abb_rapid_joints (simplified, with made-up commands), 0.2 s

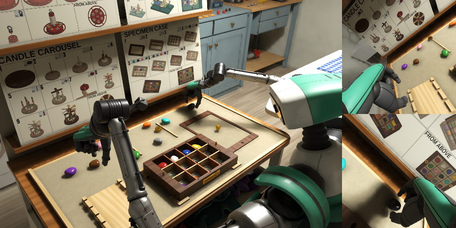R joints 121 43 -92 77 72 -59 35, 752 -211 40, 10 0 -100, 99 8 10, 26, tips 15 18 125, 15 75 125, 7 43 74, -10 40 66, -22 39 59. L joints 123 79 -64 97 85 -91 16, 552 421 185, 1 1 -100, -100 1 -1, 22, tips 15 -21 124, 15 -73 126, 6 -43 74, -10 -40 66, -21 -39 60. Torso joints 82. Base. Camera -51 763 709, 60 -62 -50, -72 -70 1
T_ROB_R: MoveAbsJ [120.8,42.7,-92.2,77.3,72.3,-59.2,35.4], v10, fine, tool0;
T_ROB_R: g_MoveTo 26.4;
T_ROB_R: Set_thumb [15.1,17.9,124.7];
T_ROB_R: Set_index [15.0,75.3,125.2];
T_ROB_R: Set_middle [6.6,43.3,73.6];
T_ROB_R: Set_ring [-9.9,39.9,66.0];
T_ROB_R: Set_little [-21.6,39.4,59.5];
T_ROB_L: MoveAbsJ [123.0,78.8,-64.2,97.0,85.0,-91.1,16.2], v10, fine, tool0;
T_ROB_L: g_MoveTo 21.8;
T_ROB_L: Set_thumb [15.0,-21.0,124.4];
T_ROB_L: Set_index [15.1,-72.5,125.5];
T_ROB_L: Set_middle [6.0,-43.1,73.8];
T_ROB_L: Set_ring [-9.5,-39.8,66.3];
T_ROB_L: Set_little [-21.2,-39.2,59.6];
Set_torso [82.0];
Set_base [0.0,0.0,0.0];

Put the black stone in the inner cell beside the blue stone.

T_ROB_R: MoveAbsJ [119.7,42.9,-92.4,77.7,71.5,-58.3,36.0], v60, fine, tool0;
T_ROB_R: g_MoveTo 26.7;
T_ROB_R: Set_thumb [15.0,18.0,124.7];
T_ROB_R: Set_index [15.0,74.8,125.2];
T_ROB_R: Set_middle [6.6,43.9,73.1];
T_ROB_R: Set_ring [-9.9,40.0,66.2];
T_ROB_R: Set_little [-20.9,39.5,59.6];
T_ROB_L: Set_thumb [15.1,-21.1,124.4];
T_ROB_L: Set_index [14.9,-72.2,125.5];
T_ROB_L: Set_middle [5.9,-43.2,74.1];
T_ROB_L: Set_ring [-9.5,-39.8,66.4];
T_ROB_L: Set_little [-21.1,-39.2,59.7];
